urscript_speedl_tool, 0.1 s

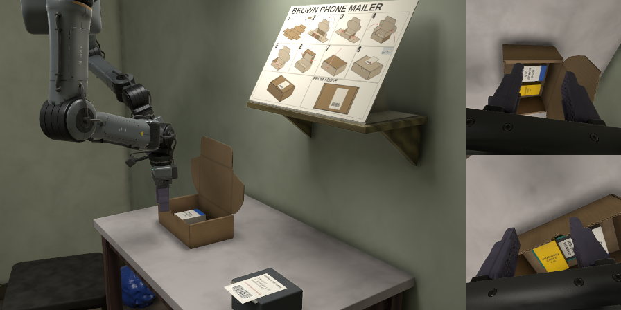R -209 501 1342, 0 100 0, -26 0 96, 65. L -241 405 1540, 35 94 0, 82 -30 49, 50. Base. Camera 616, 0 25 97, 100 0 0

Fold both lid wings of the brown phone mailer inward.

speedl(in_tool([0.000, 0.000, 0.000, 0.00, 0.00, 0.00]), a=5) # right
rq_move(79) # right
speedl(in_tool([0.000, 0.000, 0.000, 0.00, 0.00, 0.00]), a=5) # left
rq_move(120) # left
set_base([0.000, 0.000, 0.00])
